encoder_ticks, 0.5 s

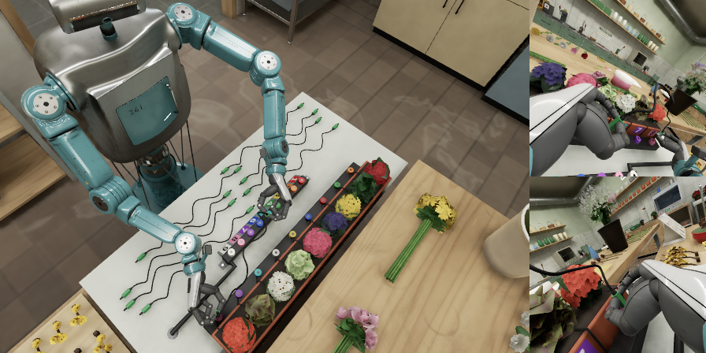R joints 44 7 -23 54 -54 -45 154, 738 -278 936, 93 15 -33, 18 -98 6, 0, tips 20 36 105, 18 58 107, 6 45 63. L joints 79 26 -93 70 42 0 118, 654 -5 1025, 9 -95 -30, -99 -10 4, 1, tips 18 -35 105, 18 -58 107, 6 -44 63. Torso joints 336. Base. Camera 875 -326 1945, -30 40 -87, 74 67 5
2547,2126,1784,2667,1433,1541,3803,0,20,36,105,18,58,107,6,45,63,2946,2346,986,2849,2526,2050,3389,1,18,-35,105,18,-58,107,6,-44,63,336,0,0,2048

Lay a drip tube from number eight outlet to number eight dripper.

2557,2121,1760,2616,1356,1546,3877,0,20,49,98,22,44,99,6,44,63,2945,2345,986,2849,2526,2051,3389,0,20,-49,98,22,-45,99,6,-44,63,336,0,0,2048
